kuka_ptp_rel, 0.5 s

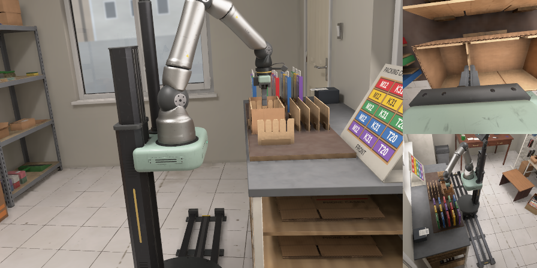R joints -39 16 -2 115 1 49 36, 389 260 967, -1 0 -100, 0 -100 0, 2. Torso joints 496. Base. Camera 298 -1296 1251, -12 96 -25, 99 11 -7

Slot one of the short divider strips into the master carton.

PTP_REL {A1 0.13, A2 0.41, A3 0.00, A4 0.34, A5 0.01, A6 -0.83, A7 -0.14}
GRIP(15.7)
